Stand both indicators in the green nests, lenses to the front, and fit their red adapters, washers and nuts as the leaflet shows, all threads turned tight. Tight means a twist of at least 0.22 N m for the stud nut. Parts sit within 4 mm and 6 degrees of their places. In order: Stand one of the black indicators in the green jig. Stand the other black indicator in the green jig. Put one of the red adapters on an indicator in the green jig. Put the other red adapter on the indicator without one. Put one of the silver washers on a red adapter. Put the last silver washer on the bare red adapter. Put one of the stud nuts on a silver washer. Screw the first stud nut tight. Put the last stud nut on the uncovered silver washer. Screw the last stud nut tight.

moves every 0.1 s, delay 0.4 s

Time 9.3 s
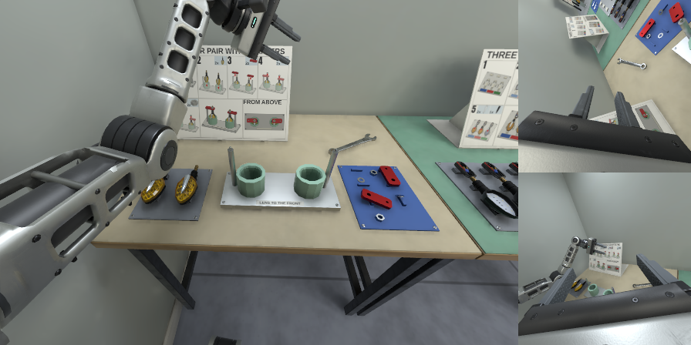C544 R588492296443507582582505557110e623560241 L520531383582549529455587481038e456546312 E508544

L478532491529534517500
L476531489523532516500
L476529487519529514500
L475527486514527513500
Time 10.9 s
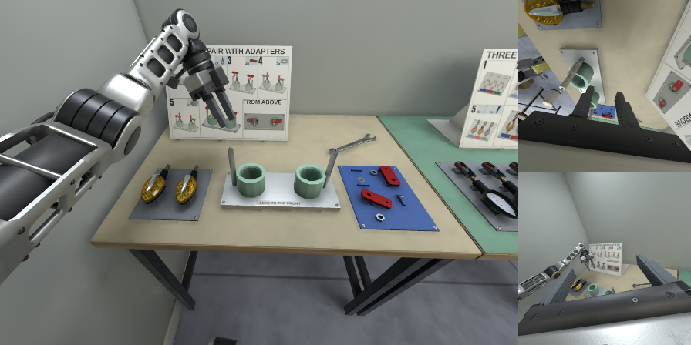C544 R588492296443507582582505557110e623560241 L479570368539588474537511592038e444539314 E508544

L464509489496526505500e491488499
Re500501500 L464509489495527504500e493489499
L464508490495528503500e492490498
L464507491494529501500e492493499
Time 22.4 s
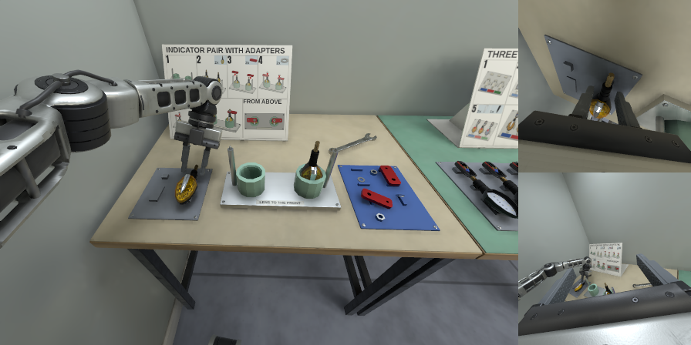C544 R588492296443507582582505557110e623559241 L455598350476585453597526497038e436534313 E508544

L500499501500499500461
hold
hold
hold
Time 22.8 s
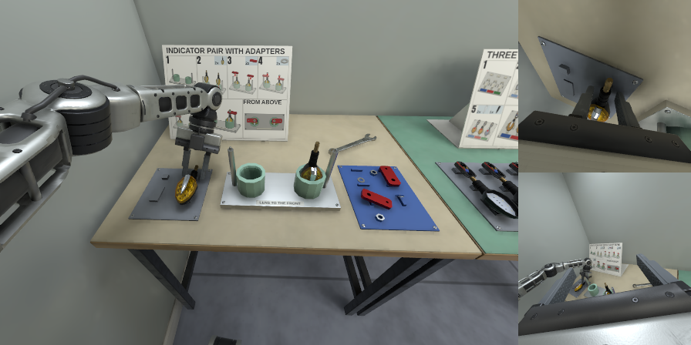C544 R588493296443507582582505557110e623560241 L455601349476585453597526497038e436535313 E508544

hold
hold
L499488500
L499475499
L504464499504501500500
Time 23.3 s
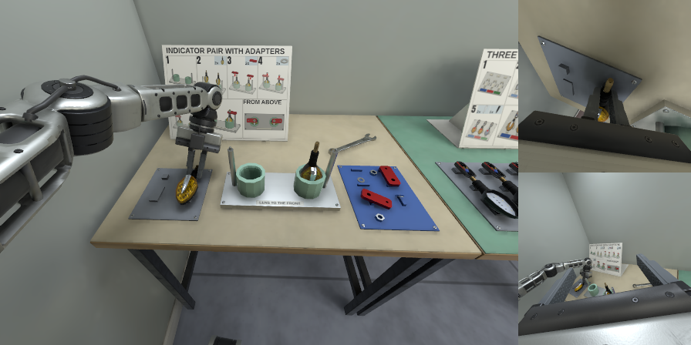C544 R588492296443507582582505557110e623560241 L455601350476585453597525497016e436535313 E508544

L511458498508502500500
L521456496514504499500
L531457494521505499500e483464491
L537457492526506498500e487463490
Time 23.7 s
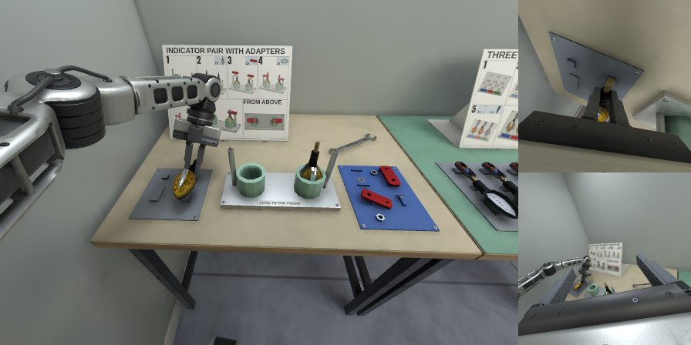C544 R588492296443507582582505557110e623560241 L455594349476586454597526498016e435532313 E508544

L540458492527506496500e492467490
L540460493528506495500
L539461493528506495500
L537465494528504495500
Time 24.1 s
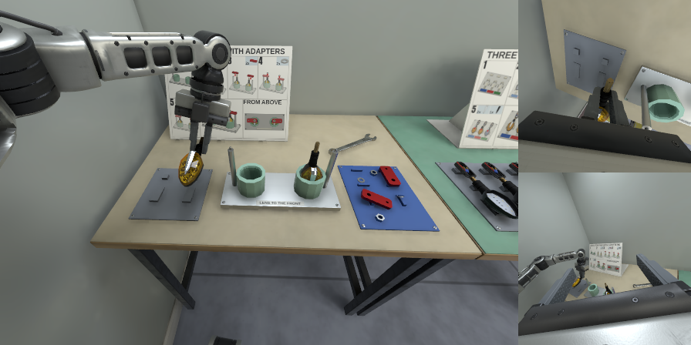C544 R588493296443507582582505557110e623560241 L466575348475595480597525498016e427519311 E508544

L533471495528502495500
L528480497529500494500e508482494
L522489498530497494500
L514501500531493495500
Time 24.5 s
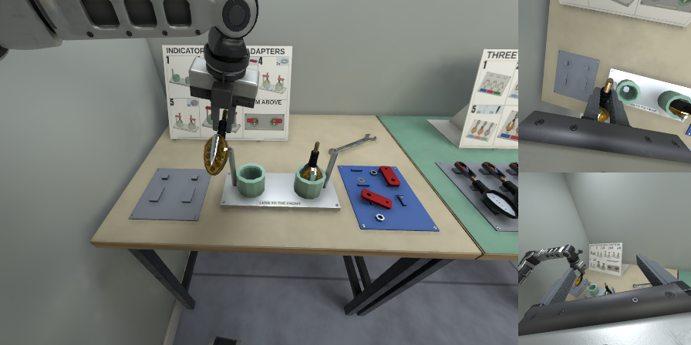C544 R588493296443507582582505557110e623560242 L483557345482595525598519499016e425505306 E508544

L507511502530491496500
L503514502526491497500
L501511501521493498500
L501506500512496499500
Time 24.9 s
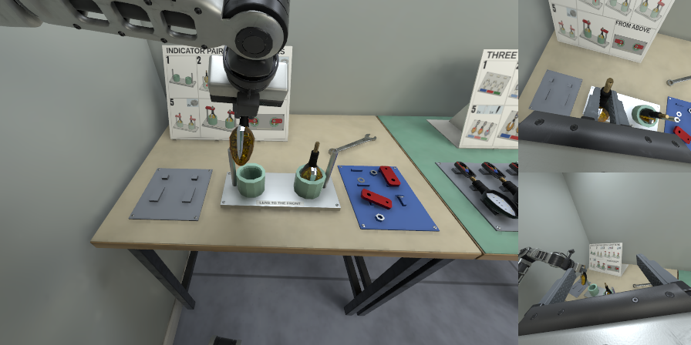C544 R588492296443507582582505557110e623560242 L494550343487575564599510508016e429498304 E508544

hold
hold
hold
hold
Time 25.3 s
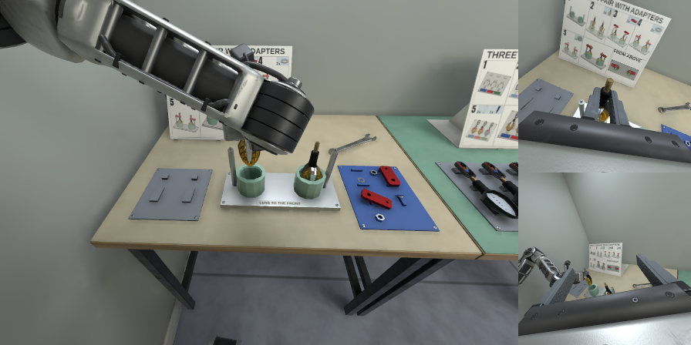C544 R588492296443507582582505557110e623560241 L495555344481549585598500521016e439499307 E508544

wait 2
L499511501
L499523501500499500500
L499532501
L500535501
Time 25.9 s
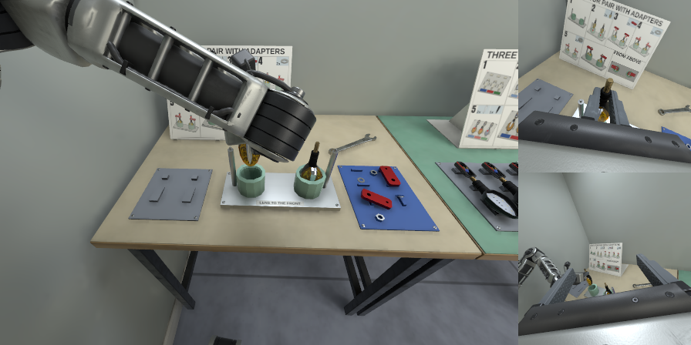C544 R588492296443507582582505557110e623560241 L496555344481548586598500522016e441500307 E508544

L500530500
L500522500e508510503
L500516500
L500512500
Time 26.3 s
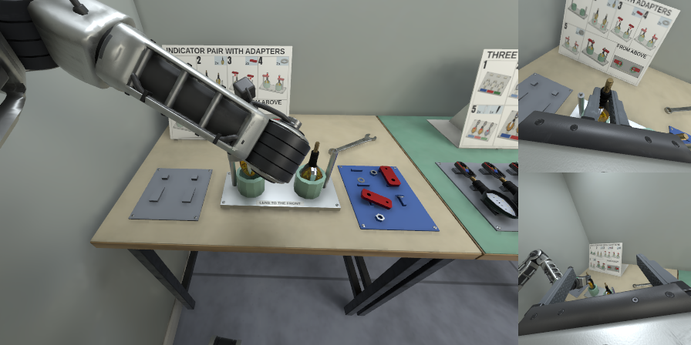C544 R588493296443507582582505557110e623560241 L495566344480548585597500523016e443505309 E508544

L500508500
hold
hold
hold
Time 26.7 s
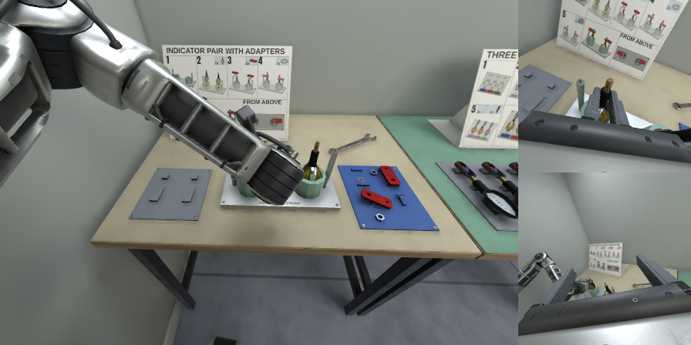C544 R588492296443507582582505557110e623560242 L495575344480548585597500523016e446510311 E508544

R500511506498501499488 L500502501500500500522
R501523513497502499476 L500501500
R501535521495503499500 L502494493
R501544526494504498488 L503486486
R502550529493505497500 L503482486498501499500
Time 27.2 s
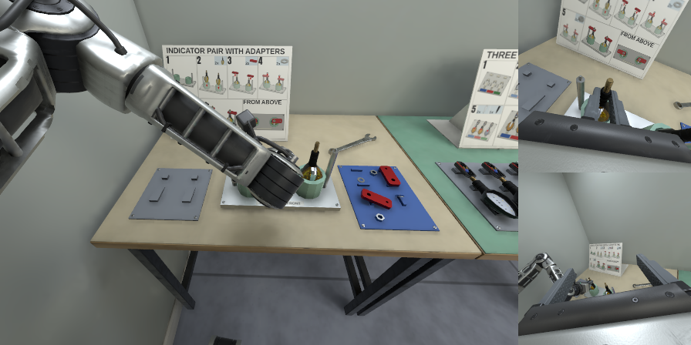C544 R588492296443507582582505557110e623560242 L495576344480548586597500523016e447511312 E508544

R502554530492506497488 L502482493494501499500
R502555531491507497500 L498484508489500499500
R502555531490508496488e488517492 L494486522484501497500
R502555531489509495500e490512494 L491485535478502495500
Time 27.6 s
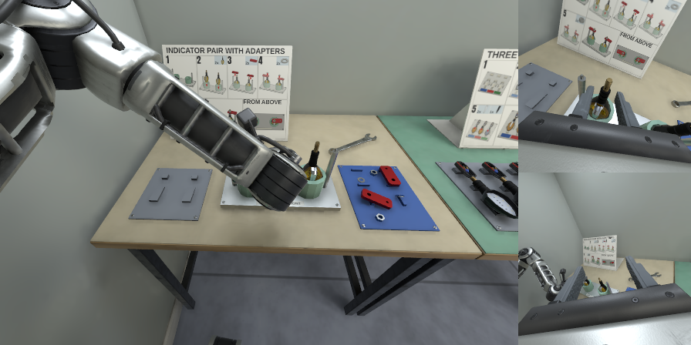C544 R588507305447514584585507553074e618569241 L496573341480548586597500523038e448510311 E508544

R503554530488510495500e493508495 L488483542473502495500
R504555530486511495500e497504498 L483482543472502495500
R505556530485512495500e497502504 L476484540472503495500
R505555529485514494500e496502510 L466487535474503495500
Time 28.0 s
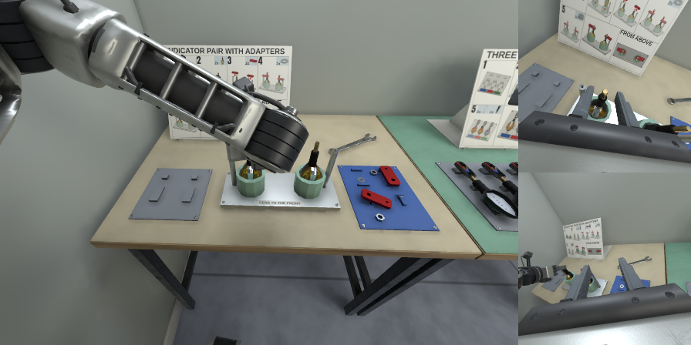C544 R589531319457528586590509543050e612579237 L495566344483561577598501522038e438505309 E508544

R505555528485515494500e494502516 L458490529476502495500
R504551527486515494500e491503520 L450494520480502496500
R504546524487513494500e489503522 L447497514483502497500
R503534517490510496500 L448499510486501498500
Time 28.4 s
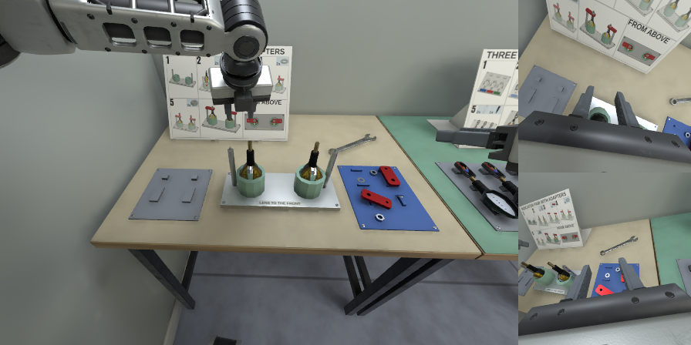C544 R590556332473548584596509526050e609582236 L488559362490589545598501519038e427506307 E508544

R503522512494507497500 L455499508488501498500
R502510506497504498500 L466499505491501499500
L477500503494500500500
L489500502
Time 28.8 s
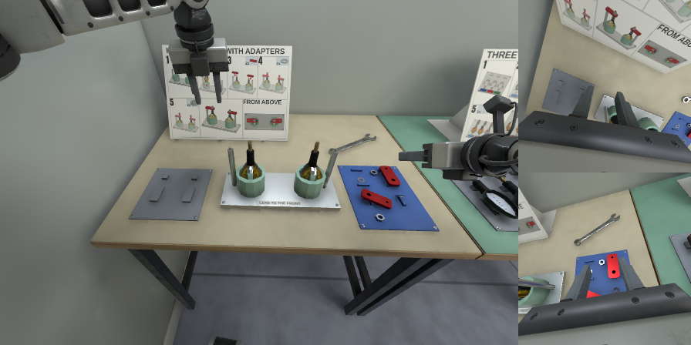C544 R592578344495566575600503504050e606583244 L467556372498599515599500516038e424510307 E508544

hold
hold
L500500500500500500500
hold
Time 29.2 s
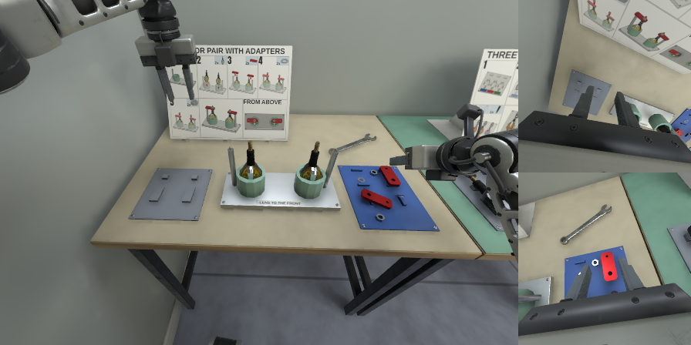C544 R593584347502571571600500497050e604583248 L451555374500600500599500515038e424512308 E508544

R500501500
hold
R500500500
R500501500
R501508502
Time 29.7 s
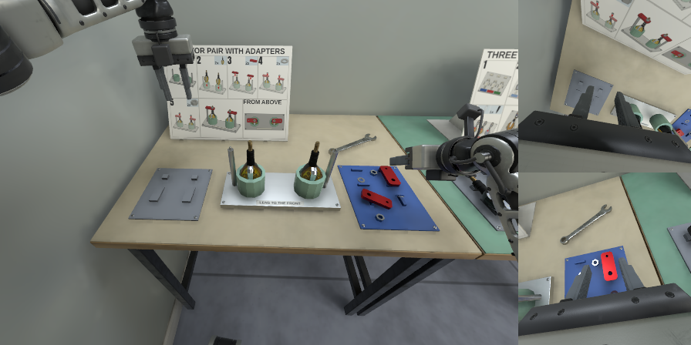C544 R593584347502571571600500497050e604583248 L450555374500600500599500515038e424512308 E508544

R502517504
R501523507
R501527508
R502525507
R501519506
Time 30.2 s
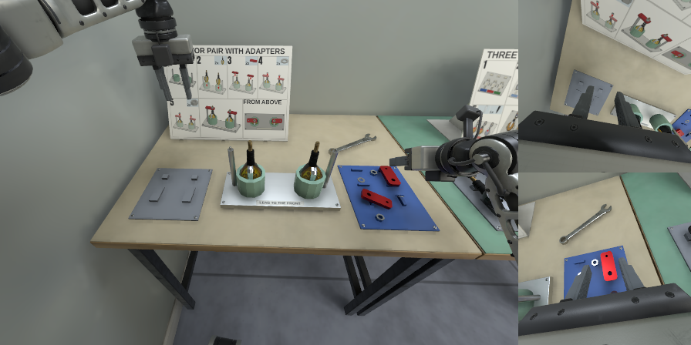C544 R593586347502571571600500497050e603584247 L450555374500600500599500515038e424512308 E508544

R500514504
R500510503
R500506502
hold
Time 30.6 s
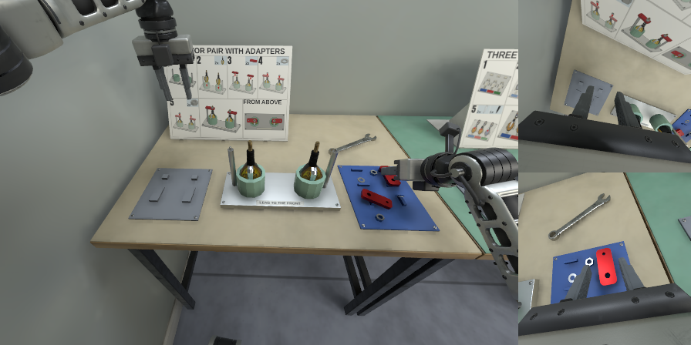C544 R593597350502571571600500497050e601586246 L450555374500600500599500515038e424512308 E508544

hold
R501499499500500500460
R501499499500500500460
R500500500500500500460
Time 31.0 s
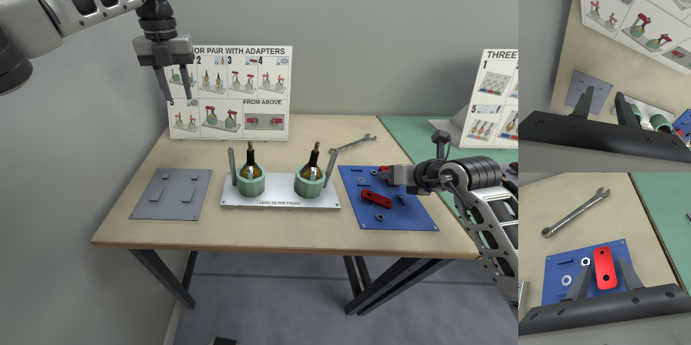C544 R593601352502571571600500497050e600587246 L450555374500600500599500515038e424512308 E508544

hold
hold
hold
R499489500
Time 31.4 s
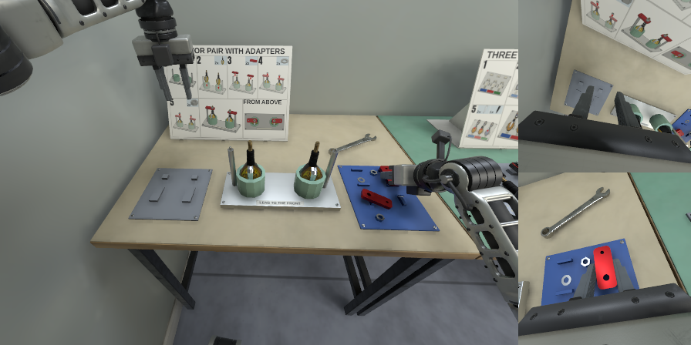C544 R594601351502571571600500497031e600587245 L450555374500600500599500515038e424512308 E508544

R496477500499499500500
R485470500497495499500
R471468499496489499500
R459465498495484498500e496488527
R451464498494482498500
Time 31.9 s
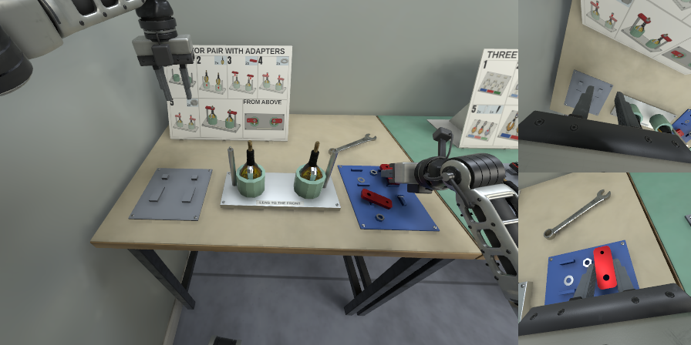C544 R593600352502571571600500497031e600587246 L450555374500600500599500515038e424512308 E508544

R448464498494480498500
R447464497495479498500
R446466496495477499500
R444468494495475500500
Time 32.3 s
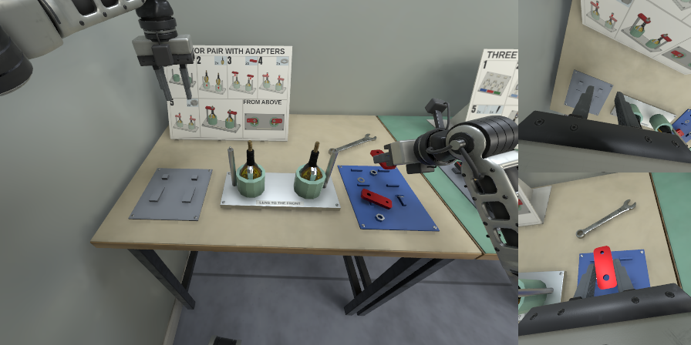C544 R579584351491575565599498516031e601582255 L450555374500600500599500515038e424512308 E508544

R442472492496471501500e485476530
R440476489498468502500e489474525
R439482485500464504500e487480520
R438488482501461506500
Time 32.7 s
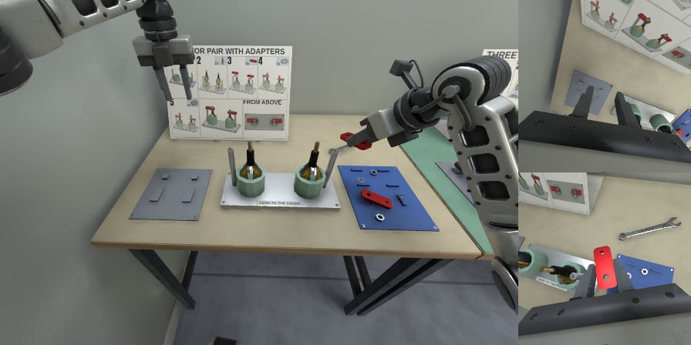C544 R555568349473581553588498548031e596573271 L450556374500600500599500515038e424512308 E508544

R440493480502461508500
R446496481504465509500
R459498485504473509500
R473498490503482507500
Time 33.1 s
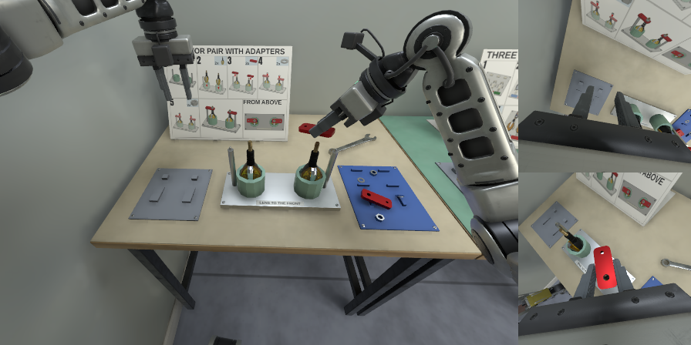C544 R528559344449581530553502585031e589563282 L450555374500600500599500515038e424512308 E508544

R487499495501491504500
hold
hold
hold
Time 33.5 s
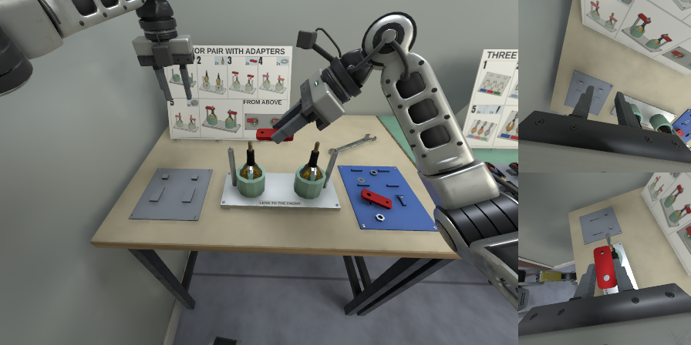C544 R507557336431572505507501600031e579563287 L450556374500600500599500515038e424512308 E508544

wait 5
R490503505500501500500
R480505510
R471507514500501500500
R469508516e475496507
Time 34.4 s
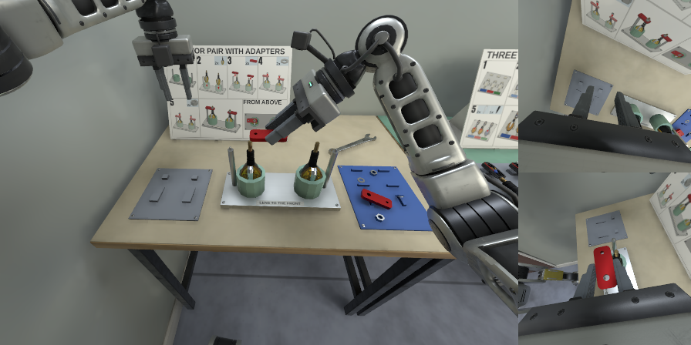C544 R505557335429571502503500600031e577563288 L450556374500600500599500515038e424512308 E508544

R477510513501502500500
R487513507
R495514503
R498513501
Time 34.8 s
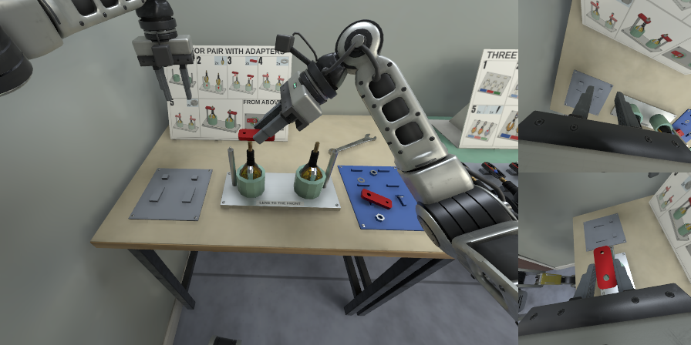C544 R498559339430571502504501600031e571562290 L450556374500600500599500515038e424512308 E508544

R500512501
R501512501
R501512501
R500510500
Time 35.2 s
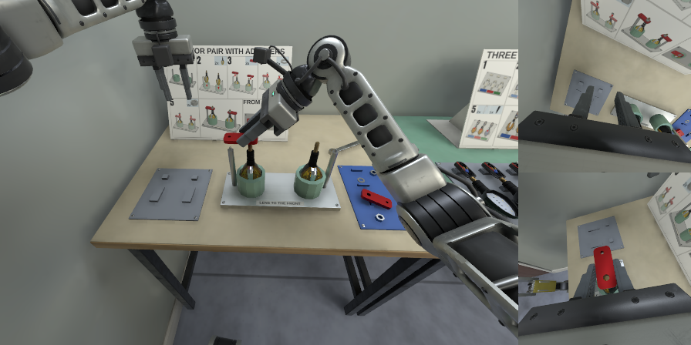C544 R491564343430571504505500600031e566562291 L450556374500600500599500515038e424512308 E508544

R500506500
hold
hold
R500501500499500500513
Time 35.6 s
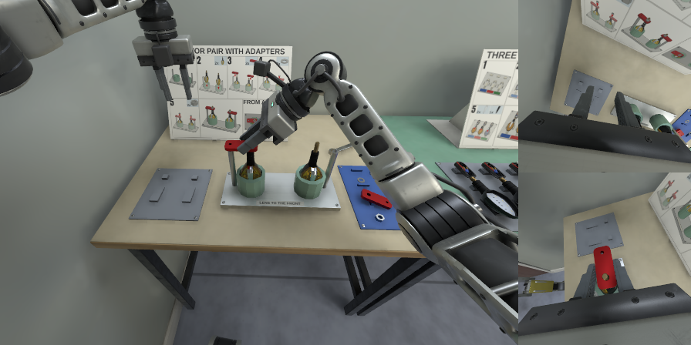C544 R491570343429571504505500600031e566565289 L450556374500600500599500515038e424512308 E508544

hold
hold
hold
R502494500
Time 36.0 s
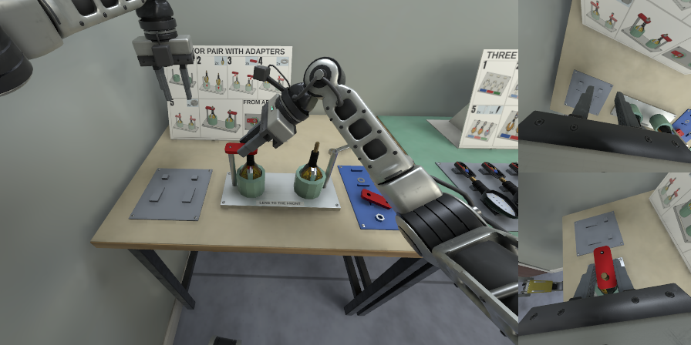C544 R491571343430571504505500600031e566566289 L450556374500600500599500515038e424512308 E508544

R505484500
R511477499501501500500
R519475498501503500500
R531478496500506501506e519499497
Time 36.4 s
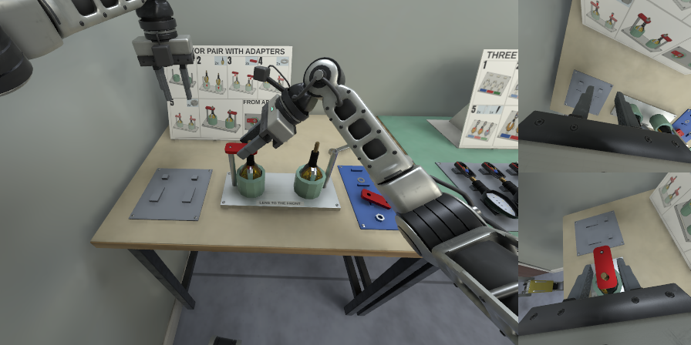C544 R491571343430571503505501600044e566566289 L450556374500600500599500515038e424512308 E508544

R544482495499509502500e528506490
R553490493499511502500e535510484
R556496492499511502500e537512479
R557504491500509503500e536514474
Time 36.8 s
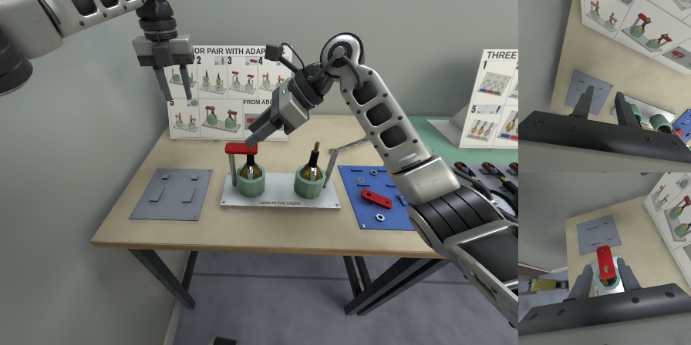C544 R497561343430571507509500600044e570562290 L450556374500600500599500515038e424512308 E508544

R556512491500507503500e535515470
R555518491499506503500e532515467
R554521491499505503500e528514466
R553523491500504503500e524512465
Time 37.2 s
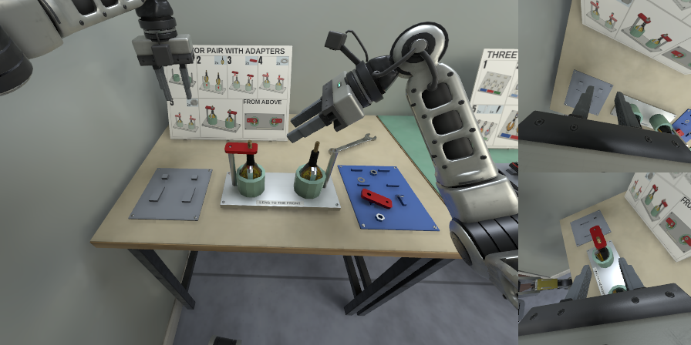C544 R521557339429568518525501597050e584566283 L450555374500600500599500515038e424512308 E508544

R552526490500503503500e521511465
R551527490499503503500
R551527491499503503500
R548526491499503503500
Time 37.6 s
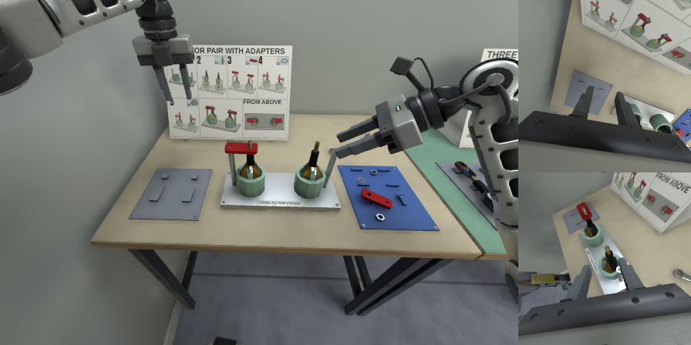C544 R542564336428565523533503594050e598573269 L450555374500600500599500515038e424512308 E508544

R545524491499503503500
R537520493500502503500
R526514495500501502500
R515509497
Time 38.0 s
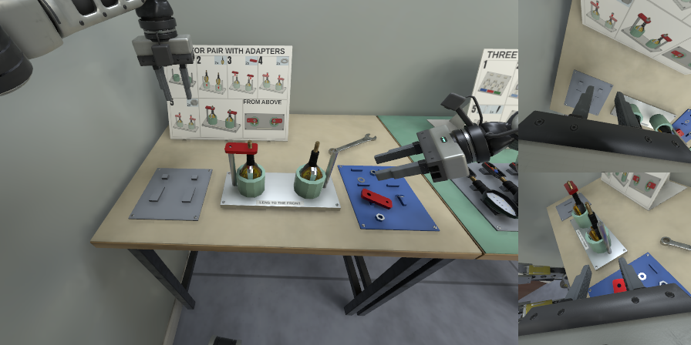C544 R568577331426561527538505592050e607576254 L450555374500600500599500515038e424512308 E508544

hold
R501501500
hold
hold
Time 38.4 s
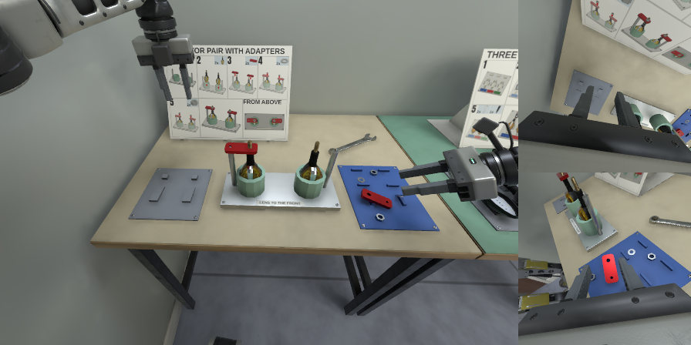C544 R582584328424558529540507591050e611577246 L450555374500600500599500515038e424512308 E508544

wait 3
R497508501e495505500
R494516502e492509499
R491523503
R491526503
R491524503
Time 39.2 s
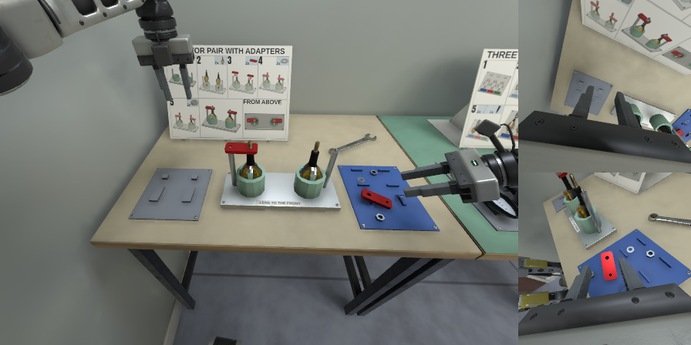C544 R583585328424559529540507591050e611576246 L450555374500600500599500515038e424512308 E508544

R493519503
R495514502
R497510501
R499505500
